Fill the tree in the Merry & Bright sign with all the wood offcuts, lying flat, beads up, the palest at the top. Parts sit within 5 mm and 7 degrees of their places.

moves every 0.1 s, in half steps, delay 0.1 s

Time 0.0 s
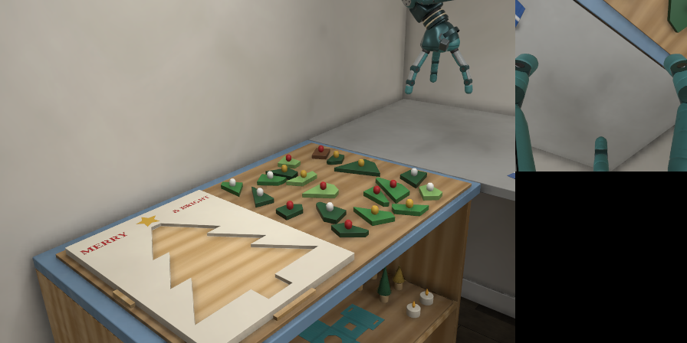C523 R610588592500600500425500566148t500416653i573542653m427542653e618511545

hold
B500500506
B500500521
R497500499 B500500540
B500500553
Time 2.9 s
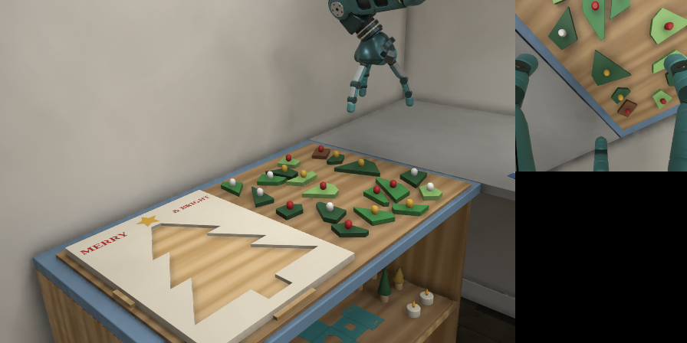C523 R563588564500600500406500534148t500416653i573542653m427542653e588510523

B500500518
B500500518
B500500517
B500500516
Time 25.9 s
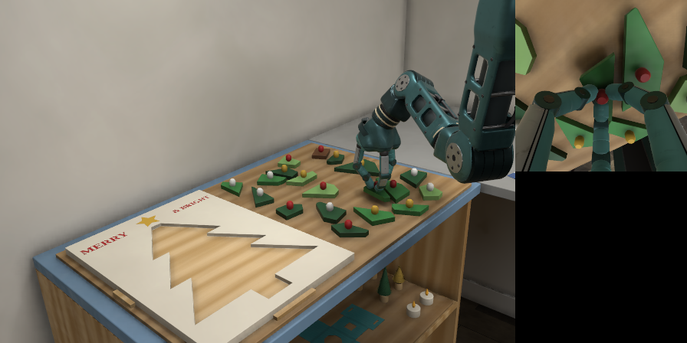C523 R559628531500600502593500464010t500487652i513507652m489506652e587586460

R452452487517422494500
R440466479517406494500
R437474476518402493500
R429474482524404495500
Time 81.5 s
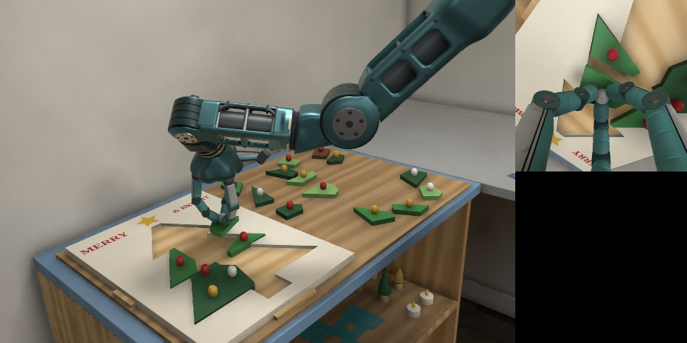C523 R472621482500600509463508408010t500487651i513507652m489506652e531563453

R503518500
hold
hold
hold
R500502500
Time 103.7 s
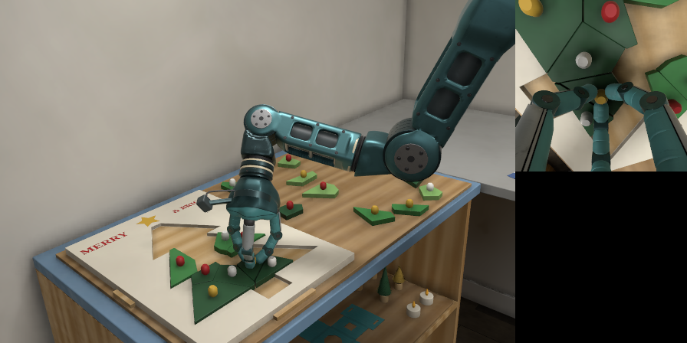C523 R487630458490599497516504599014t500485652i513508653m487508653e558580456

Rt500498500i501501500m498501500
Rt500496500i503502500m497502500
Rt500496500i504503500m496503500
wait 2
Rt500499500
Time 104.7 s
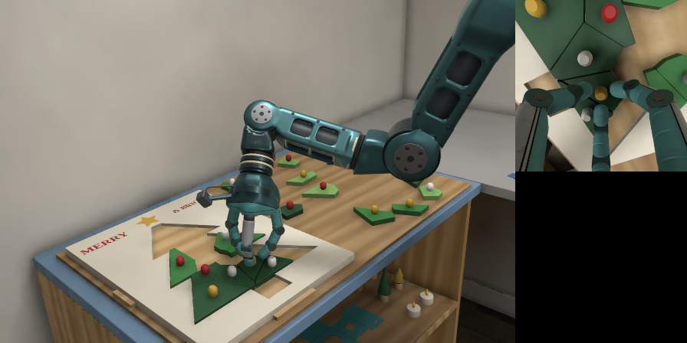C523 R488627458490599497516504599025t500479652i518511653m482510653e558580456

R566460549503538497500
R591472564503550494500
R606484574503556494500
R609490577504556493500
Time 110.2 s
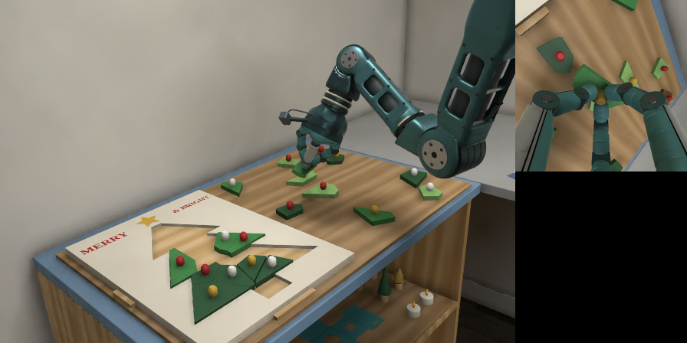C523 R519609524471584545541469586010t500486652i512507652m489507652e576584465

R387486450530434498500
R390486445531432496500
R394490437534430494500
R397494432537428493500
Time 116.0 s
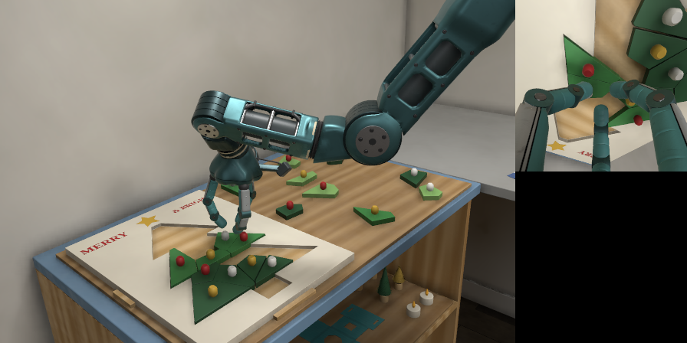C523 R481621479486599498444491417024t500480652i518510653m483510652e540571454

R604490582509506503500
R609492577508508500500
R613494569507512496500
R618496565504514493500
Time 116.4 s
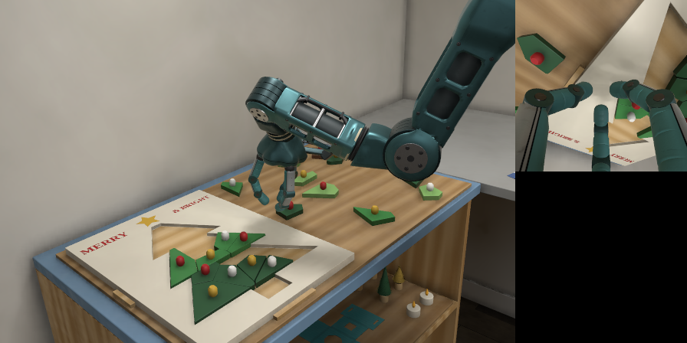C523 R503619496484599506441495420024t500480652i518510653m483510652e558580457

R619498558503516491500
R620500554500516492500
R623502548498518490500
R625502542494520489500
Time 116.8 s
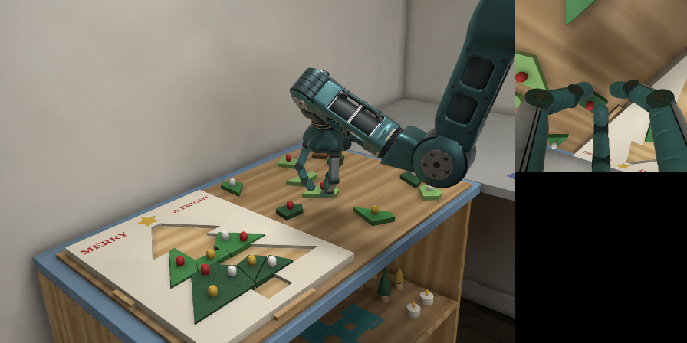C523 R528618508490599507432498427024t500480652i518510653m483510652e572584457

R628504537491522489500
R628506534490522490500
R628508537491522492500
R627508541493520493500
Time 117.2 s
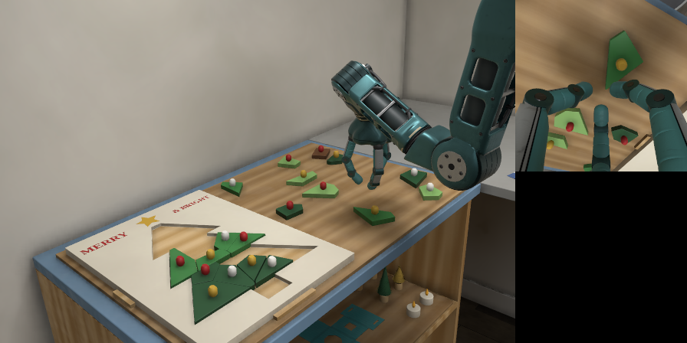C523 R555619515497600502421498438024t500480652i518510653m483510652e581586456

R621508550496518496500
R617510557500516497500
R602512556503512497500
R585514548503510497500
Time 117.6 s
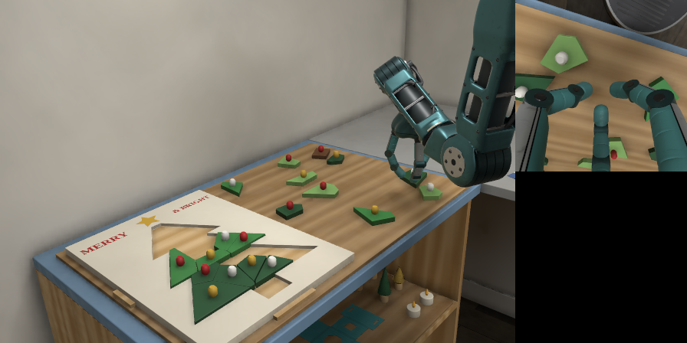C523 R580621525499600499414498449024t500480652i518510653m483510652e585586458

R559514534
R536514520501504499500
R514510511501502499500
hold
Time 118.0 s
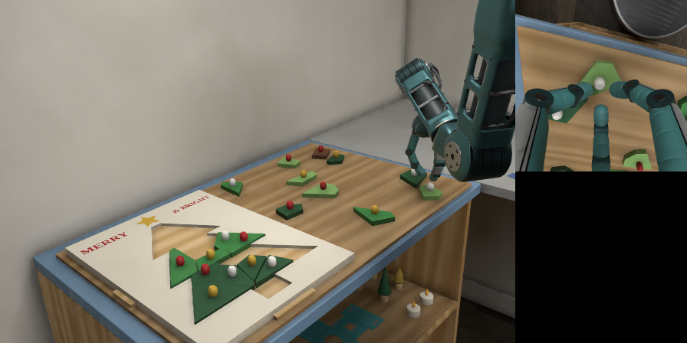C523 R591624531499600499412499452024t500480652i518510653m483510652e587586461

hold
hold
R499512499
R499524499
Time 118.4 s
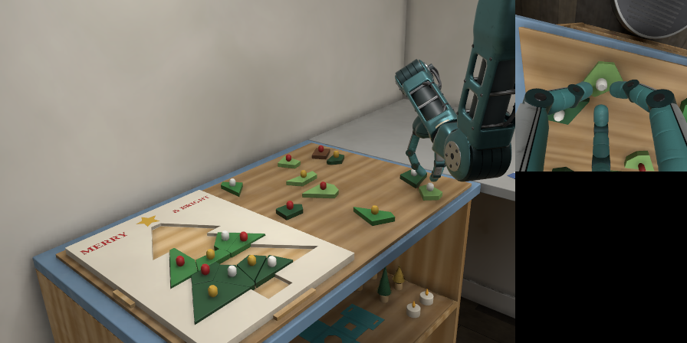C523 R591624532500600500412500452024t500480652i518510653m483510652e587586461

R499532499
R499532499
R499526499
R500516500
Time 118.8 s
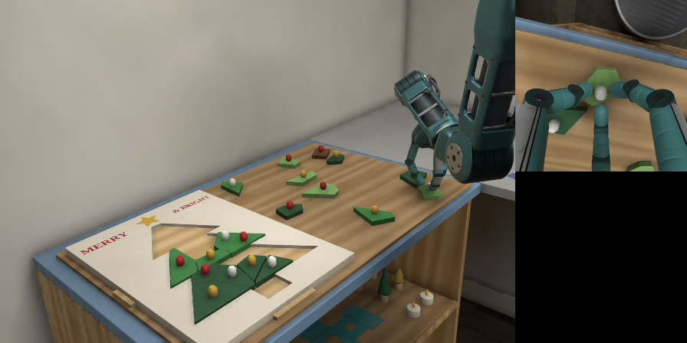C523 R591631531500600500412500452024t500480652i518510653m483510652e587586460

R500508500
hold
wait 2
Rt500505500i495497500m504498500
hold
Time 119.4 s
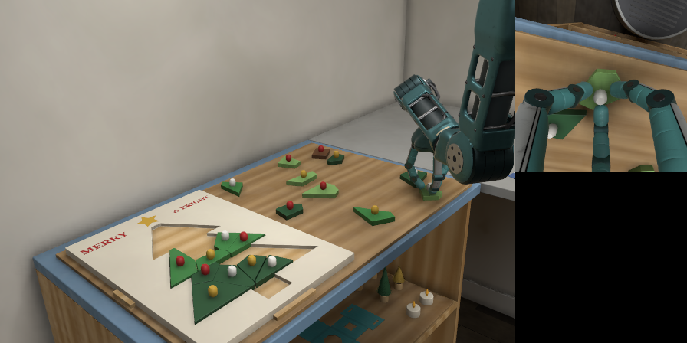C523 R591632532500600500412500452024t500480652i518510653m483510652e587586459

Rt500505500m504498500
Rt500505500i495497500m504498500
Rt500505500i495497500m504498500
Rt500501499i498499499m501499499
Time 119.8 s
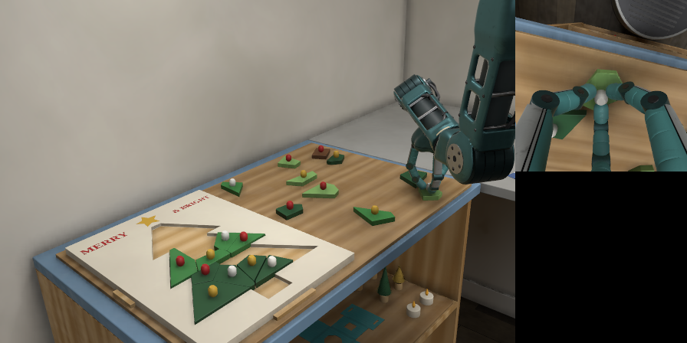C523 R591632532500600500412500452014t500485653i513508653m486508653e587586459

Rt500506497i492496495m507496496
Rt500511494i486492491m513492492
Rt500513493i483490489m516491490
Ri484491490
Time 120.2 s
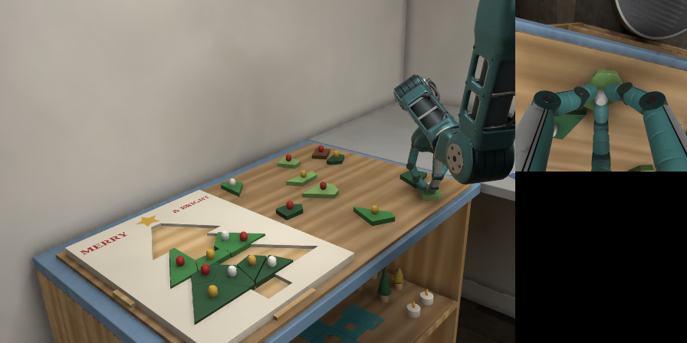C523 R591632532500600500412500452011t500486652i512507652m487507652e588586459

R499492501501502501500
R497478503503504503500
R487460507507514504500
R472442512510528507500
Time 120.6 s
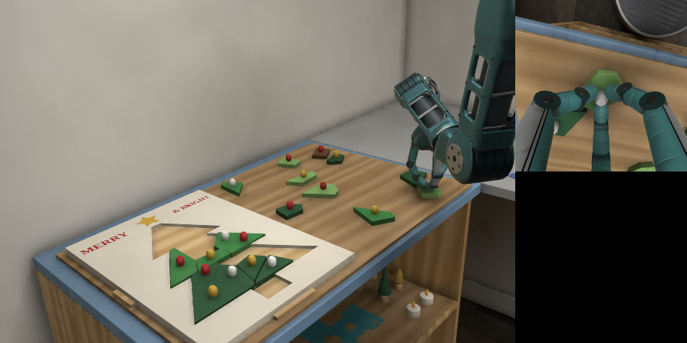C523 R591630532499600501411499453010t500487652i511507652m488507652e587586460

R447436521516544512500
R422440536524554518500
R405448550532554522500
R401454563536542523500
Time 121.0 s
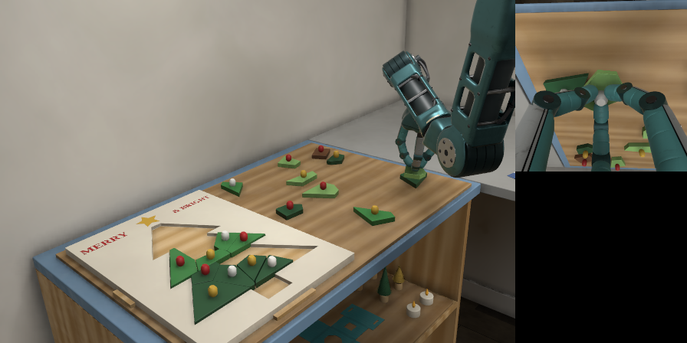C523 R580618537493599514402496480010t500487652i511507652m488507652e584584466

R398458566536530526500
R394460559533526529500
R388462548529524533500
R382466537524522539500
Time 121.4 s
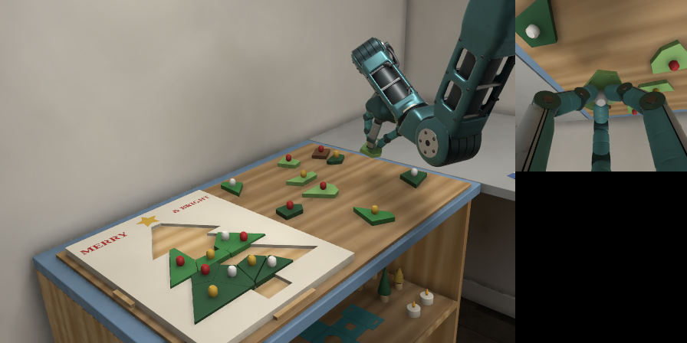C523 R559609550483589541402480502010t500487652i511507652m488507652e577582473

R377470524518522542500
R376472511510522545500
R374478499503520547500
R374482487497520547500
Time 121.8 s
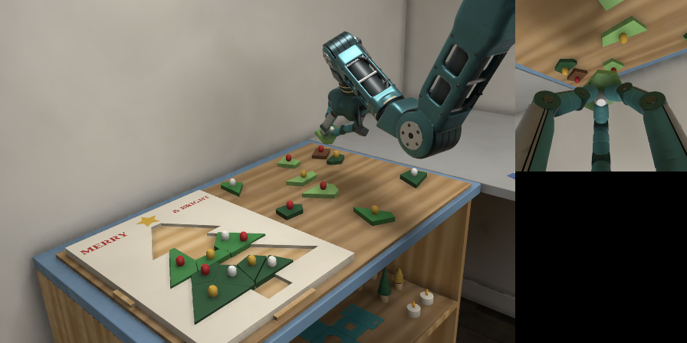C523 R536603556469577556411456512010t500487652i511507652m488507652e569579477

R375486475488522547500
R377490460478524546500
R380494449471526545500
R385500438464528540500
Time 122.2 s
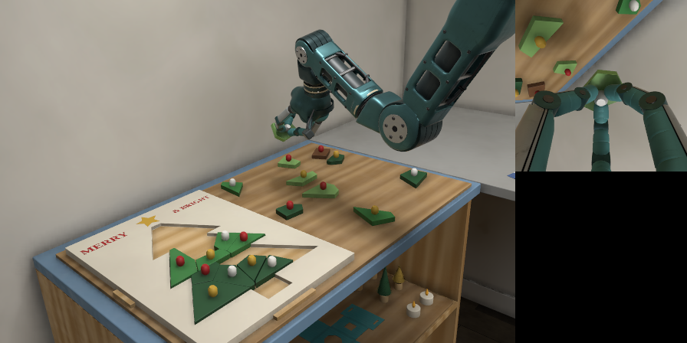C523 R506599551453567558436429531010t500487652i511507652m488507652e561575478

R396508426457530534500
R405512415448532528500
R414518404442536520500
R428522396438540510500
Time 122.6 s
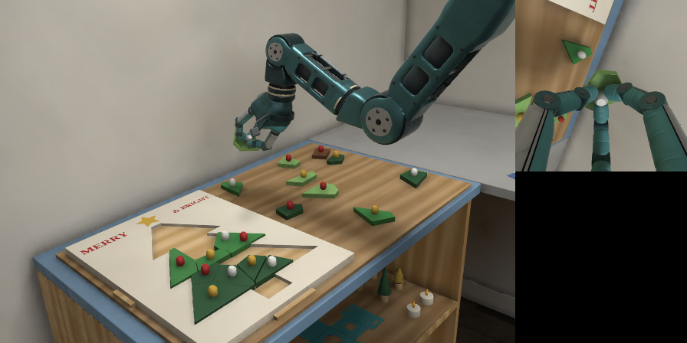C523 R484600536449571549465431563010t500487652i511507652m488507652e553571479

R446528388435544496500
R466532382433550480500
R471532392436560475500
R463528412444572474500
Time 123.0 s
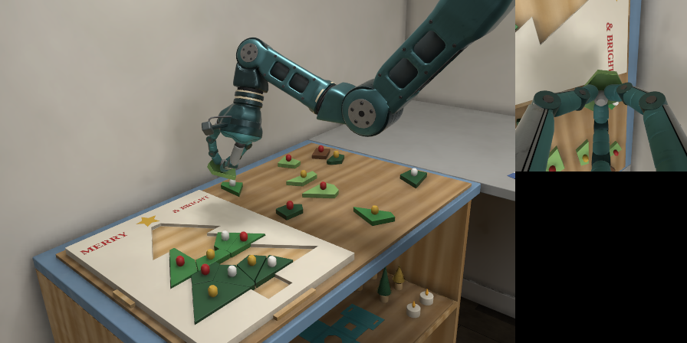C523 R472606513463589528490467594010t500487652i511507652m488507652e544566477

R450526436456582480500
R442524456464588482500
R444524472473586485500
R454524484481576488500
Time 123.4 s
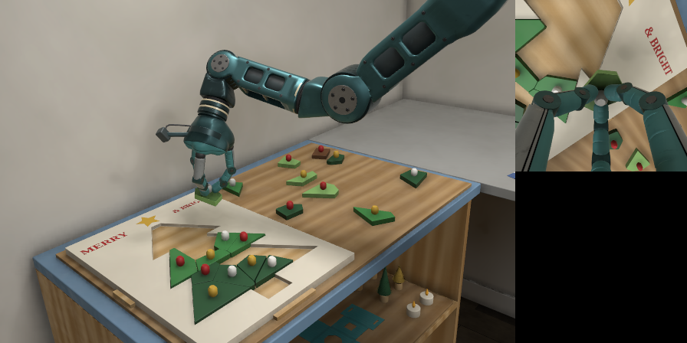C523 R463612497489599509542497591010t500487652i511507652m488507652e535559477

R469522492488558489500
R482518499493538493500
R490510502497522497500
hold
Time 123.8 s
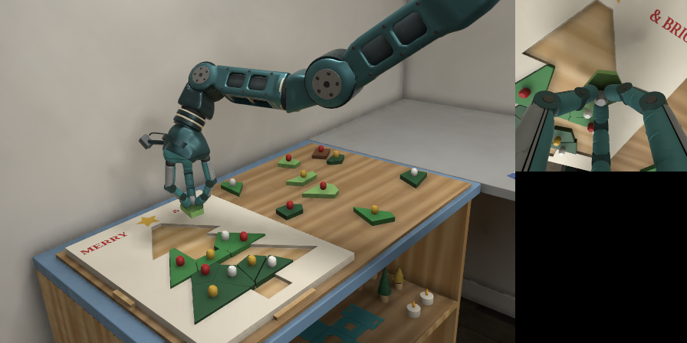C523 R456616494500600500576500565010t500487652i511507652m488507652e528552477

hold
hold
hold
hold
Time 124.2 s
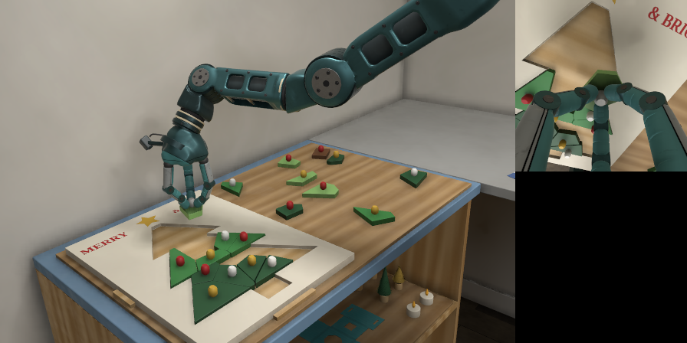C523 R456617494500600500578500562010t500487652i511507652m488507652e528553476

hold
Re501512499
Re501520499
Re501522499
R500498500e500520500
R500498500e500524500
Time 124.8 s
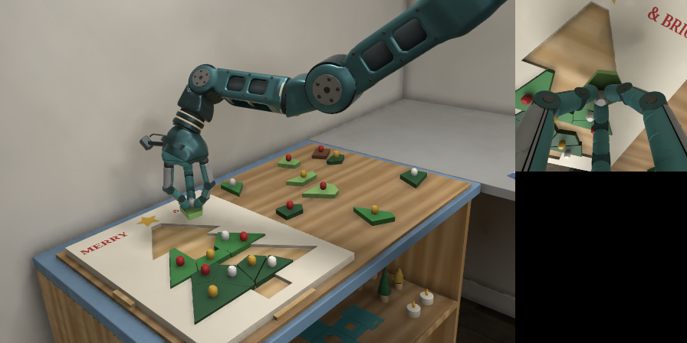C523 R456617494500600500578500562010t500487652i511507652m488507652e529556476

Re500528500
Re500530500
Re499532501
Re497532500
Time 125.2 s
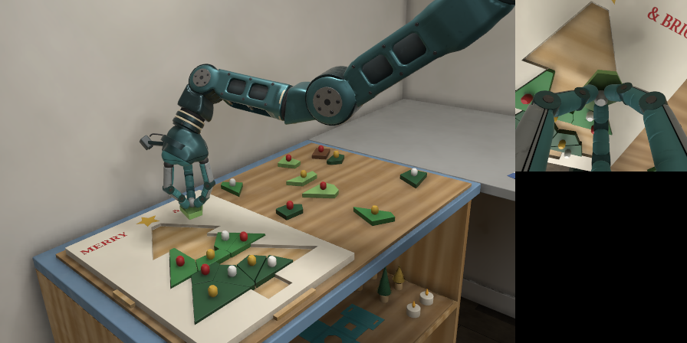C523 R456617494500600500578500562010t500487652i511507652m488507652e529561476

Re496534502
R500498500e496534502
Re494534503
Re494532503
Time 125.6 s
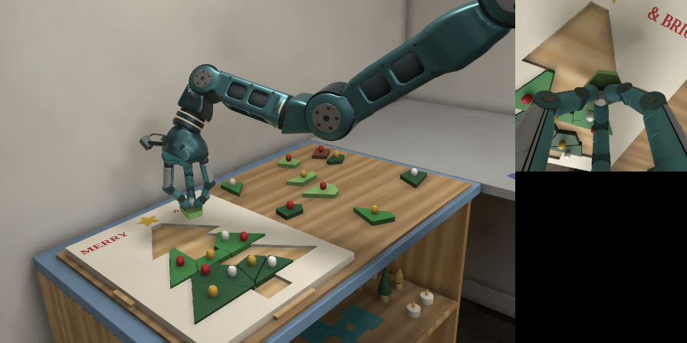C523 R456617494500600500578500562010t500487652i511507652m488507652e528569476

Re492532503
Re492532503
Re492532503
Re490530504
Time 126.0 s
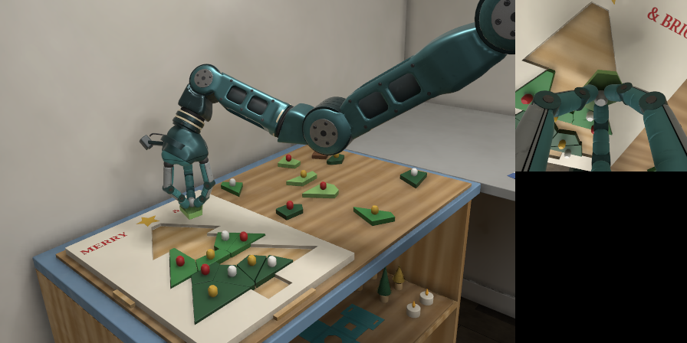C523 R456617494500600500578500562010t500487652i511507652m488507652e527576477

Re490528504
Re490526504
Re490526504
Re490526504
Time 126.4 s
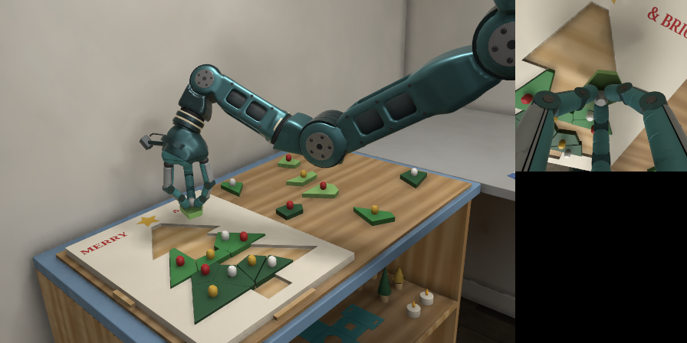C523 R456617494500600500578500562010t500487652i511507652m488507652e525582478

Re490526504
Re490524504
Re490522504
Re490520504
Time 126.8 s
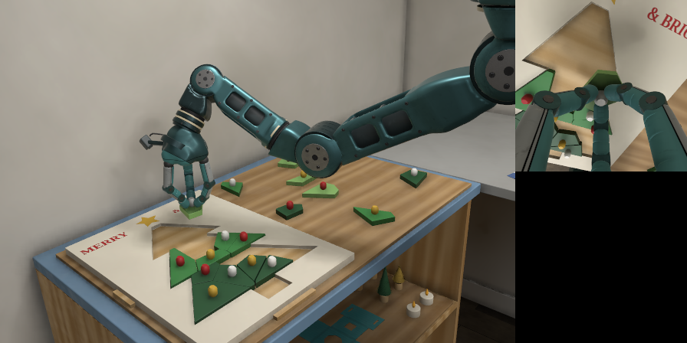C523 R456617494500600500578500562010t500487652i511507652m488507652e523587479

R500500500e490520504
Re490520504
Re490518504
Re492516503
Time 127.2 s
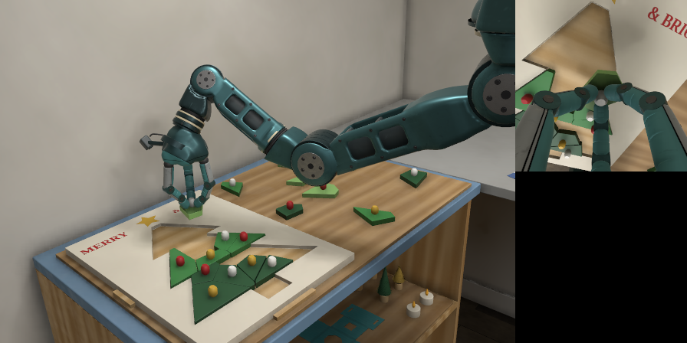C523 R456617494500600500578500562010t500487652i511507652m488507652e521592480

Re493512504
Re494510503
hold
R500502500e497506500
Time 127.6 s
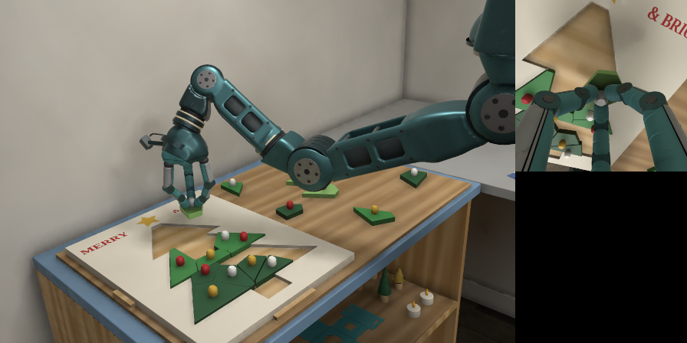C523 R456617494500600500578500562010t500487652i511507652m488507652e520594481

Re497506500
hold
hold
hold
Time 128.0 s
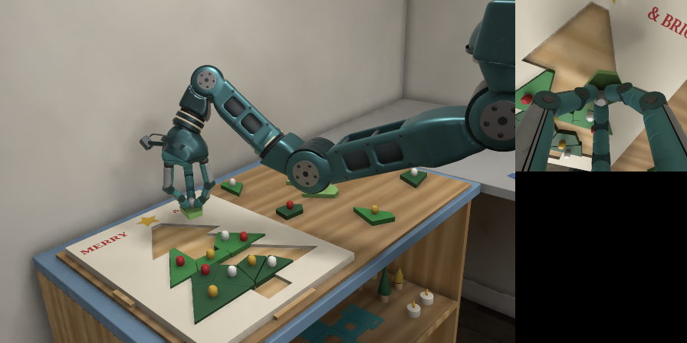C523 R456617494500600500578500562010t500487652i511507652m488507652e519595481

R500500500500502500500i484492491m514490492
R490502502500506500500i484492491m514490492
R477502503500512500500i484492491m514490492
R455504504500522500500i484492491m514490491
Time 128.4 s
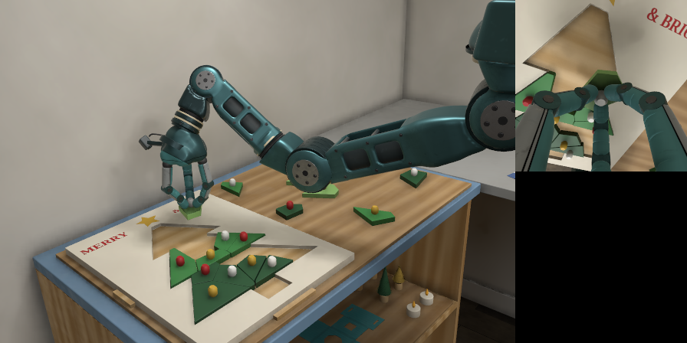C523 R455617495500600500580500560010t500487652i511507652m488507652e519595481

R436506506500530500500
R428516509500536500500i484492491m514490491
R432526510501534501500i484492491m514490491
R458530507501522501500i484492491m514490491
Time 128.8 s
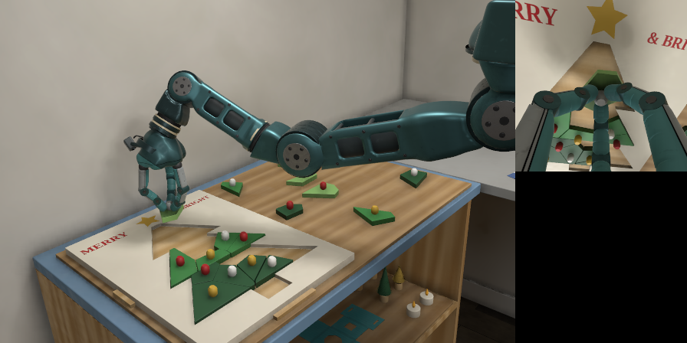C523 R442619496501600499591499541010t500487652i511507652m488507652e515586479

R485528505i484492491m514490491
R499518501i484492491m514490491
Ri484492491m514490491
Ri484492491m514490491
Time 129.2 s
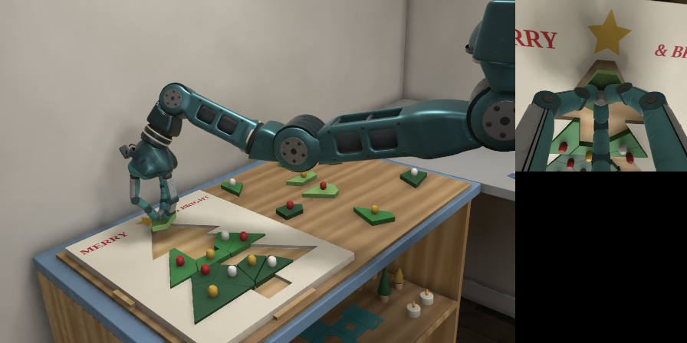C523 R438624497501600500594499535010t500487652i511507652m488507652e513583478

Ri484492491m514490491
R500502500i484492491m514490491
R499506501i484492491m514490491
R499510501i484492491m514490491
R499510501500498500500i484492491m514490491
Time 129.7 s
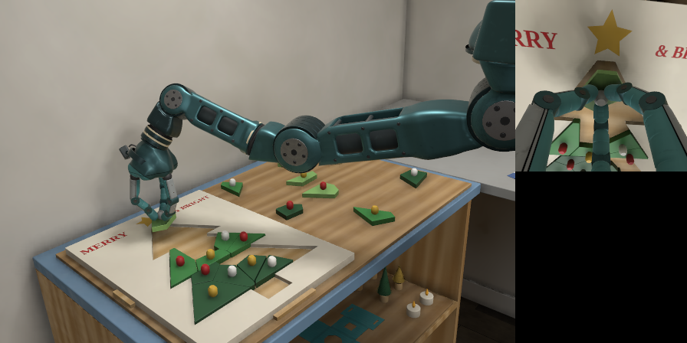C523 R438624497501600500594499535010t500487652i511507652m488507652e513583478

R500510500i484492491m514490491
R500510500i484492491m514490491
R500512500i484492491m514490491
R500512500i484492491m514490491
